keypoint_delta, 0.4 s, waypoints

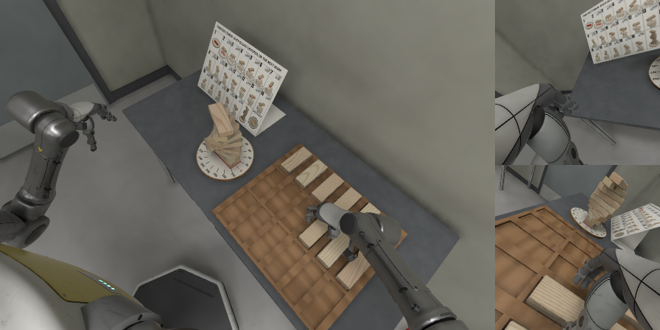R 240 810 250, -1 100 -1, -65 0 76, 62, tips 12 12 134, 25 90 136, 7 90 136, -11 43 71. L -458 638 504, 0 100 -1, -11 -1 -99, 104, tips 9 10 133, 25 -112 135, 6 -113 135, -11 -113 131. Base. Camera 1587, 0 86 52, 100 -1 0

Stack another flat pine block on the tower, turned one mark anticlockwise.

R500528500490500511510500489t501507500i500492500m500491500r499500499 L500500500499500500500500500 B500500500
